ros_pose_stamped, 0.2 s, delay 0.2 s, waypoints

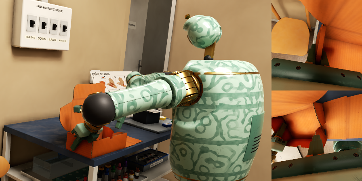R 397 98 968, 5 38 -93, -2 -93 -38, 0. L 445 304 903, 57 -2 -82, -4 -100 -1, 9. Base. Camera -374 1201 1317, 53 -84 -14, -83 -55 12
right_pose: {position: {x: 0.3967, y: 0.0984, z: 0.9678}, orientation: {x: -0.981, y: 0.015, z: -0.025, w: 0.192}}
right_gripper: {position: 0.0000}
left_pose: {position: {x: 0.4452, y: 0.3041, z: 0.9034}, orientation: {x: 0.953, y: -0.019, z: 0.301, w: 0.003}}
left_gripper: {position: 0.0089}
base: {forward: 0.0000, left: 0.0000, turn_left: 0.000}

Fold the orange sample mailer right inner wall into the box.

right_pose: {position: {x: 0.4186, y: 0.0347, z: 0.9775}, orientation: {x: -0.962, y: -0.006, z: -0.096, w: 0.255}}
left_pose: {position: {x: 0.4464, y: 0.3046, z: 0.8999}, orientation: {x: 0.951, y: -0.020, z: 0.309, w: 0.001}}
left_gripper: {position: 0.0000}
base: {forward: 0.0001, left: 0.0001, turn_left: 0.000}
